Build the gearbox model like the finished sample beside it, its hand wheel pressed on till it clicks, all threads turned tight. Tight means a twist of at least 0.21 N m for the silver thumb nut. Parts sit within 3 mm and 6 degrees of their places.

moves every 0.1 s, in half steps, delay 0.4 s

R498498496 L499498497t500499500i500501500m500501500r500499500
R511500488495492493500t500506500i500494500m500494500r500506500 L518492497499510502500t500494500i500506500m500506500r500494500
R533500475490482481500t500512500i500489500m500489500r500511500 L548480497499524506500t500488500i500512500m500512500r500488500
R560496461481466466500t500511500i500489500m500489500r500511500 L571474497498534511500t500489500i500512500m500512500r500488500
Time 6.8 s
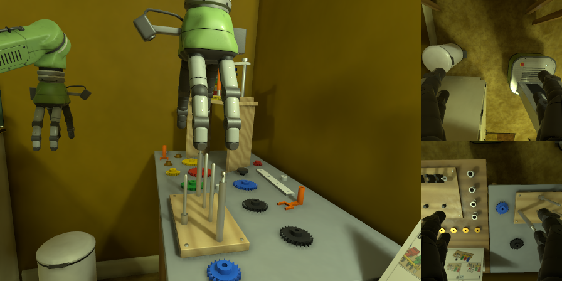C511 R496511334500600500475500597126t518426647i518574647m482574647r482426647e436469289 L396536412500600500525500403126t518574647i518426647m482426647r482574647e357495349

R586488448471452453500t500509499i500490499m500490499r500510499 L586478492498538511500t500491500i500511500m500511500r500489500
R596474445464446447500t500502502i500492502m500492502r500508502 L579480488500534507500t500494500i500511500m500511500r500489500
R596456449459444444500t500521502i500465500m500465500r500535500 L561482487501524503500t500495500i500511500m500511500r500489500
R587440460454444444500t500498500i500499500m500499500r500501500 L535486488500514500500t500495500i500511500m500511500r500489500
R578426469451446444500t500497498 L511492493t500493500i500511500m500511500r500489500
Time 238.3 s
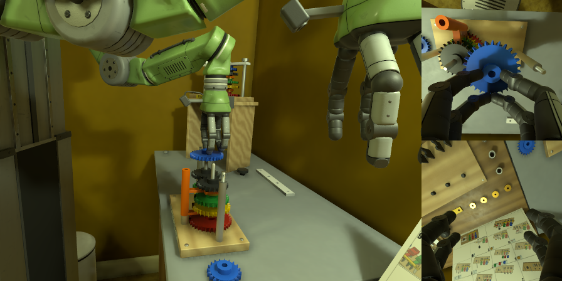C511 R539508309509600498521500598100t518442646i518558646m482558646r482442646e465477329 L503535407504600501476500597021t519518646i518481646m482494642r482506643e432487438

L500530500
L497528501
L497522501
L498514499
L497506501
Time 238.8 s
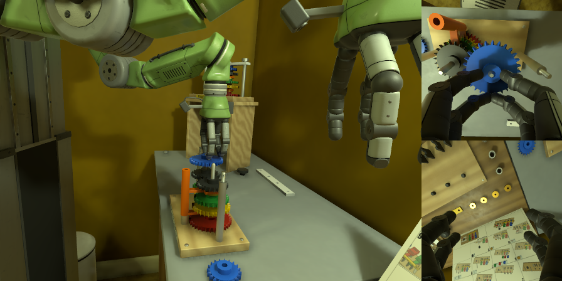C511 R539508309509600498521500598100t518442646i518558646m482558646r482442646e465477329 L503540407503600501476500597021t519518646i518481646m482494642r482506643e432489439

L497502501
hold
hold
R499518525501494505500t500508500i500494500m500494500r500506500 Lt500493498i500510497m500504499r500496499e497490501
R501540551502488513500t500514500i500488500m500488500r500512500 L497500501t500499500i500501500m500501500r500499500
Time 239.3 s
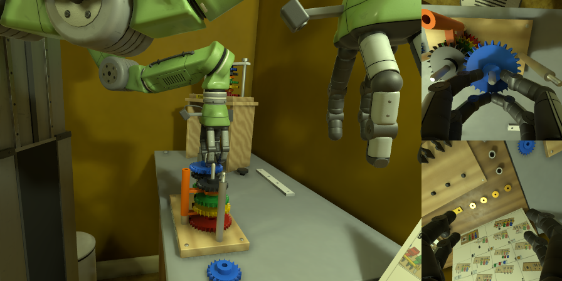C511 R539508309509600498521500598100t518442646i518558646m482558646r482442646e465477329 L503543407504600501476500597021t519518646i518481646m482494642r482506643e431490439

R502562568503484515500i500488500m500488500r500512500 Lt500501500i500499500m500499500r500501500
R498576575503484515500i500488500m500488500r500512500e505516519 L501496503500502500500t500501500i500498500m500498500r500502500
R483580573502492513500t500503500i500488500m500488500r500512500 L517482507500508500500t500502500i500498500m500498500r500502500
R467580569502504508500t500503500i500488500m500488500r500512500 L535470516499516497500t500502500i500498500m500497500r500503500
R453580561501514503500t500505500i500488500m500488500r500512500 L556480535500524496500t500506500i500495500m500488502r500512502
R443576555501522498500t500508500i500490500m500490500r500510500 L573500554501528494500t500504500i500496500m500486503r500514503
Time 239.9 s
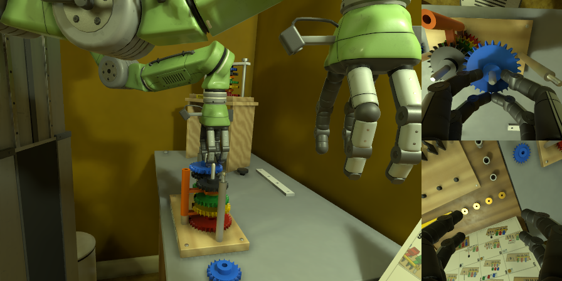C511 R539518320499600500512500599076t518455646i518547646m482547646r482453646e467479333 L503543407503600501476500597024t519520647i518480646m482493643r482507643e431488439

R434574550500528493500t500512500i500495500m500495500r500505500e459520507 L571516569501522491500m500487503r500513503e534532489
R432572546498532492500t500512500i500496500m500496500r500504500 L561524579501514487500
R432568542499532490500t500505499i500491498m500491498r500509498 L548526576501508487500m500496501r500505501
R434566538499530490500t500518495i500468489m500468489r500532489 L540524571501504487500
R446560529500526493500t500501500i500498500m500498500r500502500 L529522554502502489500
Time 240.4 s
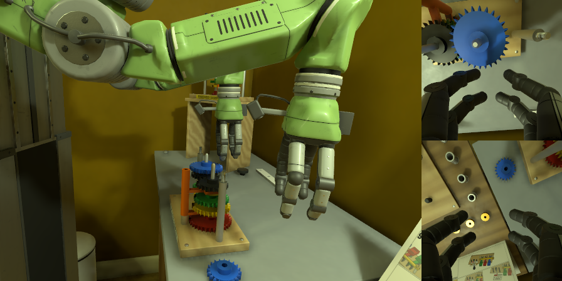C511 R528540337495600501522500598052t518462646i518530647m482530647r482470647e453488337 L517540416506600500495500600034t519525647i518475646m482481645r482519645e440491435

R460552521499520495500t500499501i500508502m500508502r500492502 L522518538502502492500m500499500
R477538512499512497500t500493503i500517505m500517505r500483505 L511510520501500494500
R489528507500506500500
R494514503500502500500
hold
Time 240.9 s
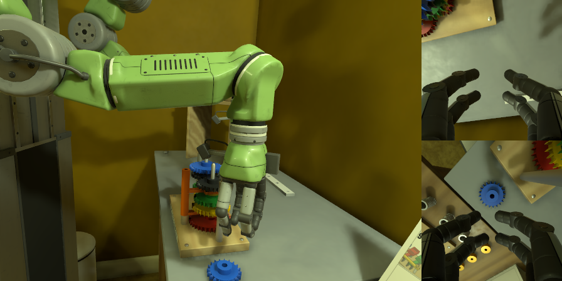C511 R513556347502600499546500589015t518479644i518510642m482510642r482490642e436492337 L528546433515599499501501600035t519525647i518474646m482476647r482525647e443496435

hold
hold
R505524496
R509548492
R509552492
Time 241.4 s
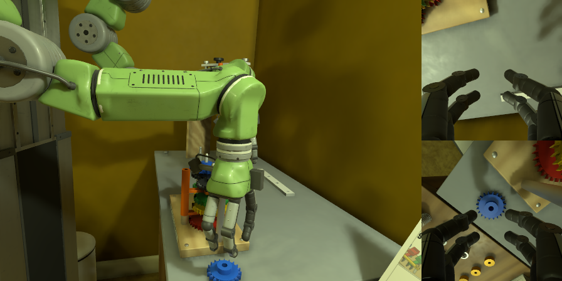C511 R510563349503600498551500586039t518472647i518527647m482527647r482473647e433493336 L530548435518598500501500600035t519525647i518474646m482475647r482525647e443497436

R506544497
R501532498
R498522499
R497510501
R497502501
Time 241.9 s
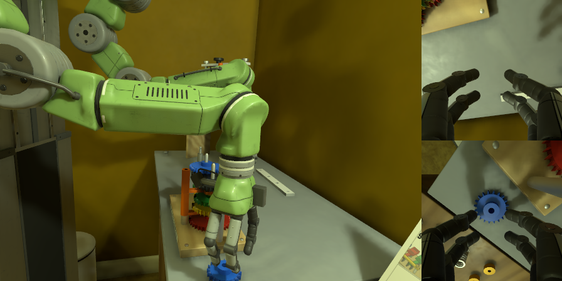C511 R512571348503600498551500586039t518472647i518527647m482527647r482473647e435496336 L530548435518598500501500600035t519525647i518474646m482475647r482525647e442497436

hold
hold
Rt500506500i500495500m500495500r500505500
Rt500511500i500489500m500489500r500511500
Rt500512500i500488500m500488500r500512500
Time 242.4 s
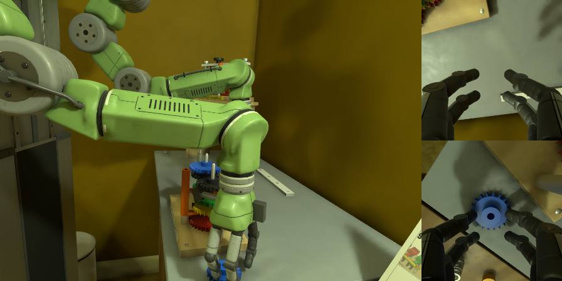C511 R512576347503600498551500586039t518472647i518527646m482527647r482473647e436498337 L530548435518598500501500600035t519525647i518474646m482475647r482525647e442497436

Rt500505498i500493498m500494498r500506498
Rt500507497i500489496m500494497r500506497
Ri500488495m500495497r500505497
Rt500510497i500486496m500491497r500509497
Rt500509498i500488497m500493499r500507499
Rt500507498i500491498m500498500r500502500
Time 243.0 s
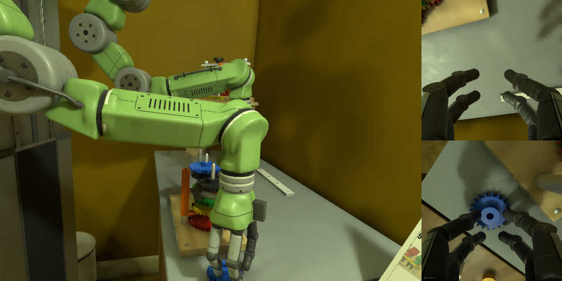C511 R512576347503600498551500586029t518479648i518524648m482517646r482483646e436498337 L530548435518598500501500600035t519525647i518474646m482475647r482525647e442497436

hold
R498496499
R498490499
R498474499
R498456499
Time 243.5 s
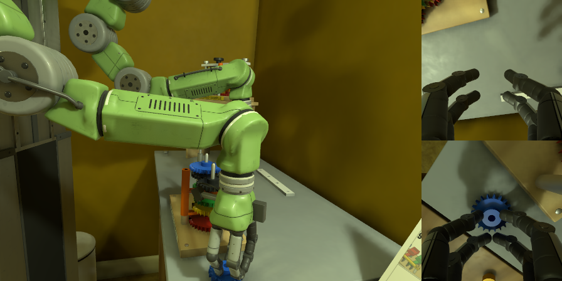C511 R512576347503600498551500586021t518482646i518519646m482508643r482492643e436498337 L530548435518598500501500600035t519525647i518474646m482475647r482525647e442497436

R497430501
R497406501t500507498i500490497m500499500r500501500
R499392502t500508497i500488496m500497499r500503499
R499390502t500510496i500485495m500495498r500505498
R498390511501498503500t500511496i500484494m500494497r500506497
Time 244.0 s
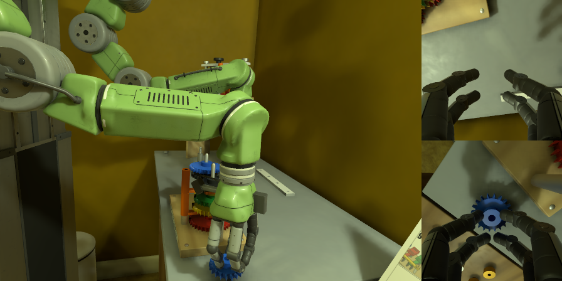C511 R512569347503600498551500586021t518482646i518519646m482509643r482491643e434495336 L530548435518598500501500600035t519525647i518474646m482475647r482525647e442497436

R497392521502496504500t500512495i500482493m500494497r500506497
R494404543503494506500t500514495i500480492m500492497r500508497
R491420564503492506500m500493497r500507497
R488446588501492505500t500514495i500480492m500492497r500508497
R485472602500494500500
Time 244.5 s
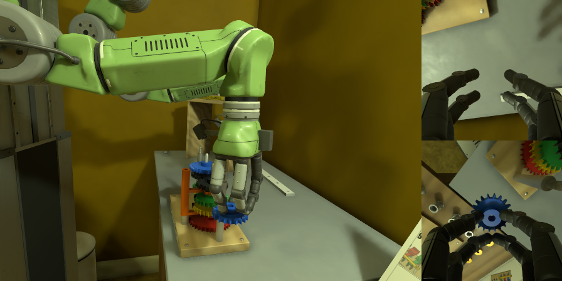C511 R512543348504600498551500586020t518482646i518518646m482507642r482493642e434487336 L530548435518598500501500600035t519525647i518474646m482475647r482525647e442497436

R481494605499496497500
R481508597499498497500
R483514578499498497500
R487518559
R490522538
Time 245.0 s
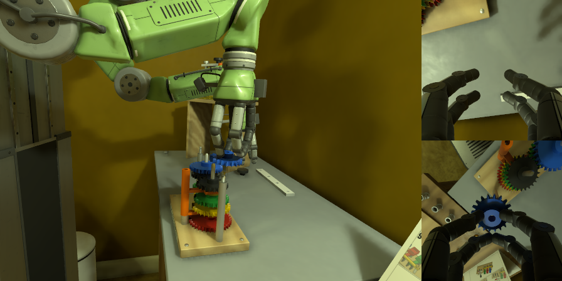C511 R510526369501600499545500589019t518483646i518518646m482506642r482494642e441480339 L530548435518598500501500600035t519525647i518474646m482475647r482525647e442497436

R493520519t500512495i500482493m500494497r500506497
R496512507t500511496i500484494m500496498r500504498
Rt500507498i500490497m500502501r500498501
R498498499t500506498i500491497m500503501r500497501
R498498499501500498500
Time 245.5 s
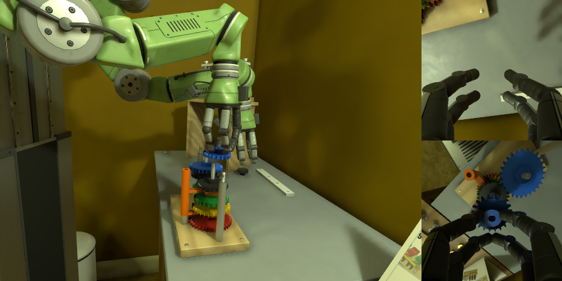C511 R507530386503600498544501590019t518483646i518518646m482506642r482494642e444481342 L530548435518598500501500600035t519525647i518474646m482475647r482525647e442497436

R498498499
hold
hold
hold
R496500500500498500500
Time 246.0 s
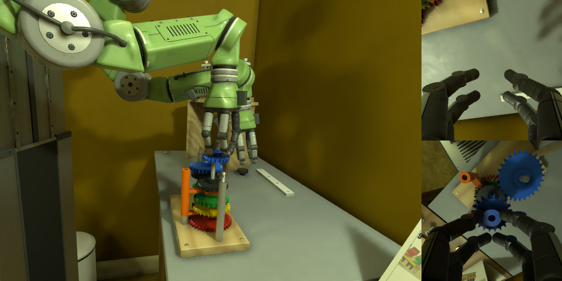C511 R507531387503600499544500590020t518482647i518519646m482509643r482491643e444482342 L530548435518598500501500600035t519525647i518474646m482475647r482525647e442497436

R493504500
R493508500500496500500
R493510500e498516499 Le500498500
R496508500e500520500 Le500496500
R498508499e502516501 Le500496500
R498508499
R498510499
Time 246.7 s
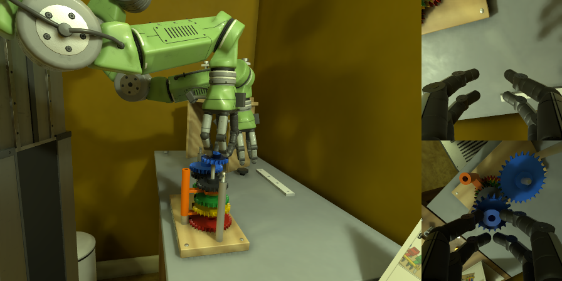C511 R506533387503600499542500591020t518482647i518519646m482509643r482491643e443482341 L530548435518598500501500600035t519525647i518474646m482475647r482525647e442497436

R498508499
R498504499
hold
hold
R497512501 Le500490500
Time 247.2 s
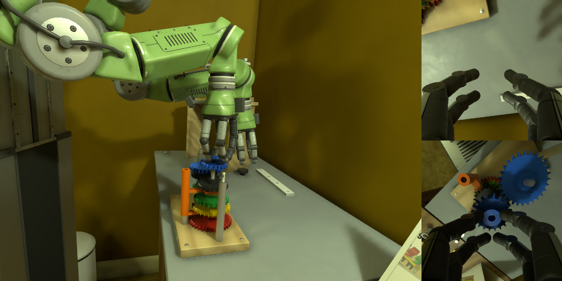C511 R506535387503600499542500591020t518482647i518519646m482509643r482491643e443486341 L530548435518598500501500600035t519525647i518474646m482475647r482525647e442496436

R497526501
R498526499
R498520499
R498516499
R498516499
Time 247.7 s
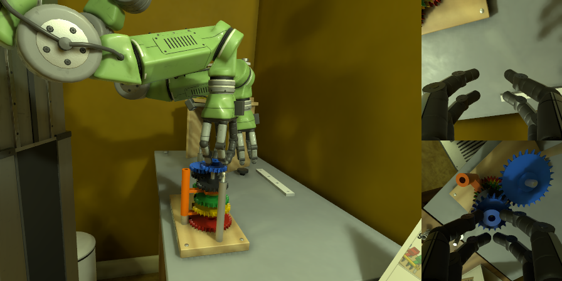C511 R506538387503600499542500591020t518482647i518519646m482509643r482491643e443486341 L530548435518598500501500600035t519525647i518474646m482475647r482525647e442495436

hold
hold
hold
Rt500506498i500493498 L521488503501512510500t500503500i500498500m500497500r500503500
Rt500502499i500498499 L546480508502528520500t500505500i500496500m500496500r500504500
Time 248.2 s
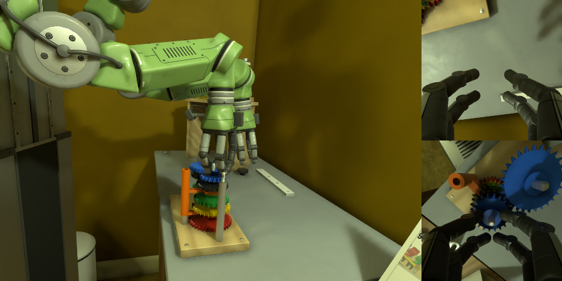C511 R505543387503600499542500591020t518482647i518519646m482509643r482491643e443489341 L530548435518598500501500600035t519525647i518474646m482475647r482525647e442495436

R500498500t500499500i500501500 L570484519506544526500t500504500m500496500
R500492500t500498500i500501500m500502500r500498500 L579498532506556529500
R500466496500498500500t500498500i500501500m500503500r500497500 L575508550506560522500
R495442485498492499500t500498500i500502500m500504500r500496500 L563518564506564510500
R485442454498472496500t500494500i500507500m500511502r500489502 L547526575503562502500
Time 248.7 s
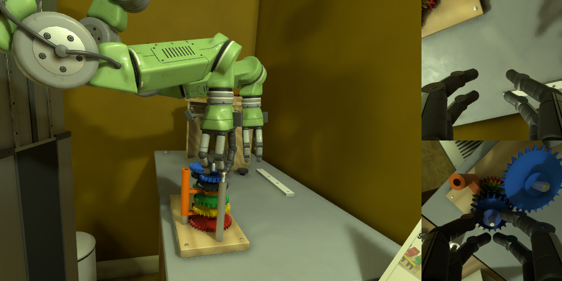C511 R505543387504600499542500591022t518482647i518520646m482509643r482491643e443489341 L536546437508600499515500599041t519528647i518472647m482472647r482528647e452493436

R476458422499454495500t500495500i500505500m500512502r500488502 L536528581500560496500
R471476402498446496500i500503500m500511502r500489502 L533530583499560495500
R471492398498446499500 L532534585497558494500
R473504406499454502500m500504501r500496501 L531538582497554494500
R477512420499464502500 L528538576497550494500
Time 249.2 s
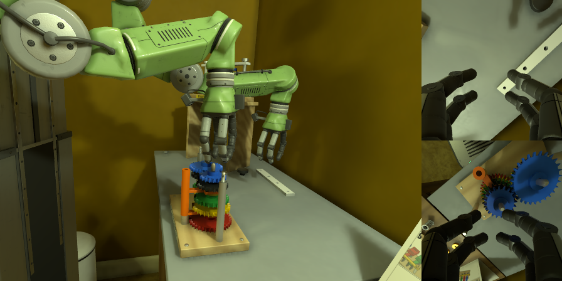C511 R505532380506600499529500596031t518477647i518524647m482516644r482484644e440486339 L554551453494600503566501575043t519529647i518470647m482471647r482529647e479489440

R480516438496474502500 L522536561499542495500
R484514456496482502500 L516532548498532496500
R489508475 L509528528499520497500
R494504490 L504520514500510496500
L500512504
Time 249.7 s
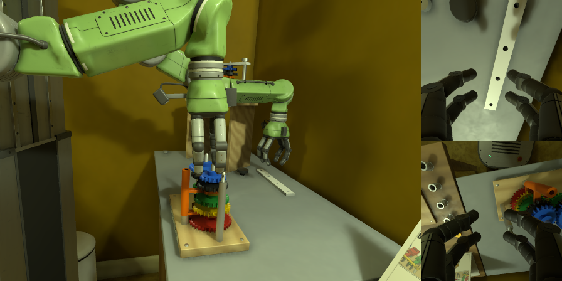C511 R498532357507600502488499599035t518475647i518525647m482525646r482475646e424488332 L562560474498600501594501534043t519529647i518470647m482470647r482529647e489489450

hold
hold
L498498499500500500500
hold
L498498499
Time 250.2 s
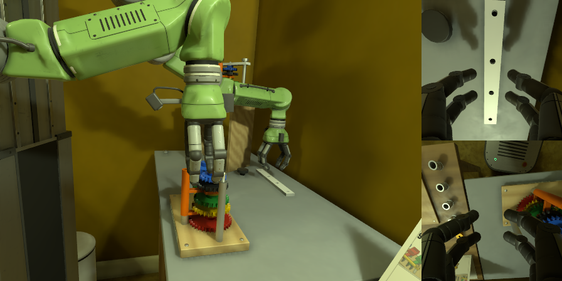C511 R496533352505600501483500598035t518475647i518525647m482525646r482475646e420489332 L564566480500600500598500522043t519529647i518470647m482470647r482529647e493487455

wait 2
R498500496
L499496497
hold
L499498497
hold
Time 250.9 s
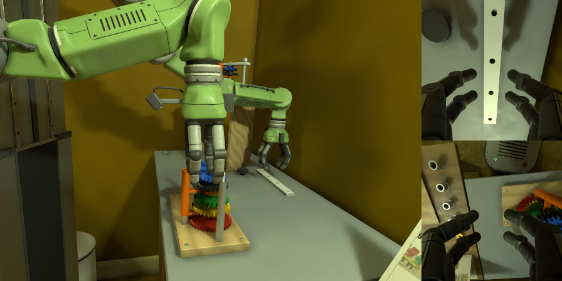C511 R496533352505600501483500598035t518475647i518525647m482525646r482475646e421489332 L564566480500600500598500522043t519529647i518470647m482470647r482529647e493487455

hold
L498522492
L500546484500502500500
L500552484
L502542489
L499532495
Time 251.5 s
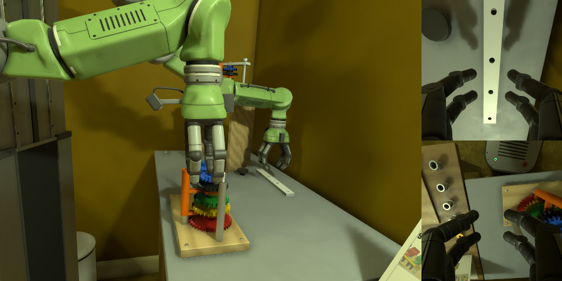C511 R496533352505600501483500598035t518475647i518525647m482525646r482475646e420489332 L565568479500600500598500522043t519529647i518470647m482470647r482529647e493487455

L498520499
R497498498 L498510499
hold
hold
Re508520502 Lr500502500e500498500
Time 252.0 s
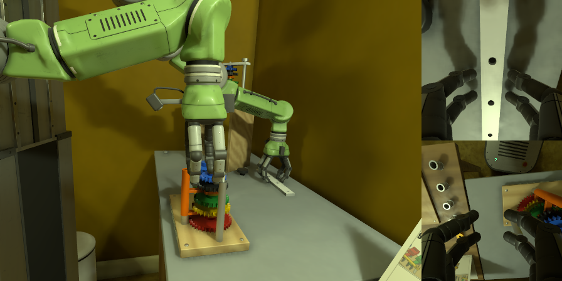C511 R497533352505600501483500598035t518475647i518525647m482525646r482475646e420489332 L565579477500600499598500521043t519529647i518470647m482470647r482529647e497486455

hold
hold
hold
Lt500497500i500502500m500503500r500498500
Lt500491500i500508500m500508500r500492500
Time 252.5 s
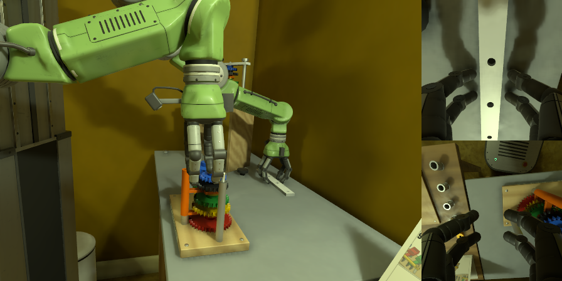C511 R496533352506600501483500598035t518475647i518525647m482525646r482475646e421490332 L565579477500600500598500521043t519529647i518470646m482471646r482529646e498485455

Lt500488500i500512500m500512500r500489500
Lt500495500r500490500
Li500501500m500499500r500495500
Lt500494498i500507498m500507498r500493498
Lt500484494i500519493m500519493r500481493
Lt500477490i500531486m500532486r500470486
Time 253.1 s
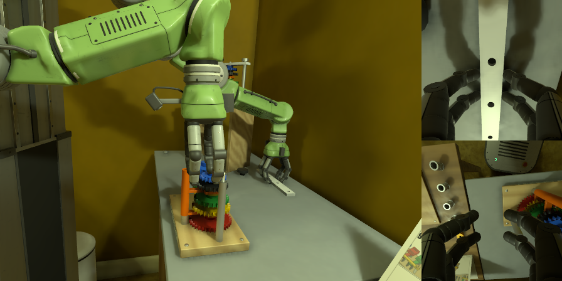C511 R496533352505600501483500598035t518475647i518525647m482525646r482475646e421491332 L566579477500600500598500521029t519522647i518477647m482477647r482522647e498485455

Lt500476490i500533485m500533485r500469485
Lt500477490m500533485
L498498499t500478490
L497492498
L494472494
L490450485503500499500
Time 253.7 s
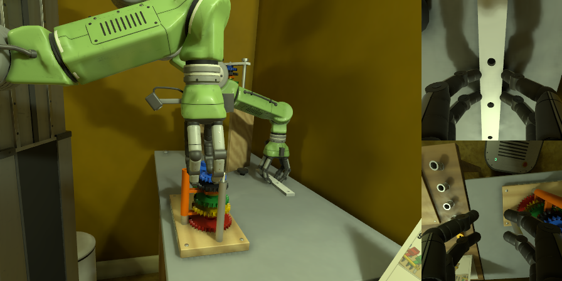C511 R496533352505600501483500598035t518475647i518525647m482525646r482475646e421491332 L565579477500600500598500521026t519520646i518478646m482478646r482520646e498485455

L474438462504500500500
L455434437506498501500
L444436424506498501500e432534454
L444444421505498503500e437526457
L442450420503498502500
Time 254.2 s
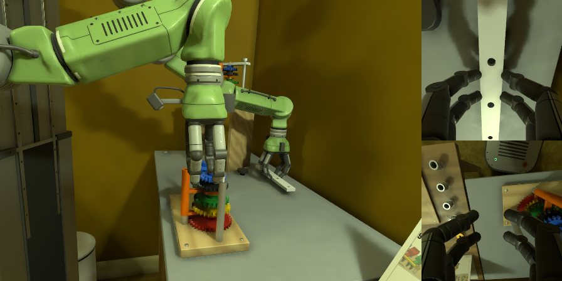C511 R497533352505600501483500598035t518475647i518525647m482525646r482475646e421491332 L563570473500600501598500521026t519520646i518478646m482478646r482520646e490490451

L441454422501498503500
L437456425501498503500
L436454424
L432454422
L432454422496500502500
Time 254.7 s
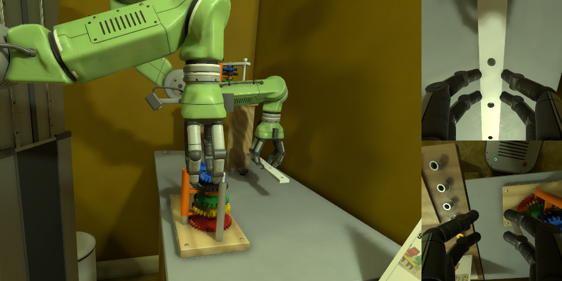C511 R496533352505600501483500598035t518475647i518525647m482525646r482475646e421491332 L549557454500600506597499522026t519520646i518478646m482478646r482520646e475496441

L434456423
L434458423496500502500
L432458422495500501500
L431458423
L431460423495498501500
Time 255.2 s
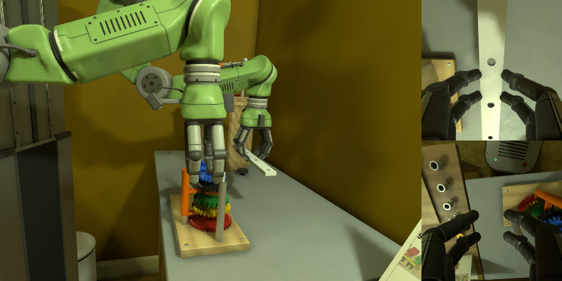C511 R496533352505600501483500598035t518475647i518525647m482525646r482475646e421491332 L530543432500600506597499523026t519520646i518478646m482478646r482520646e455495434

L432464422
L435472425497500501500
L440478431497500501500
L450492443495500501500
L460504456
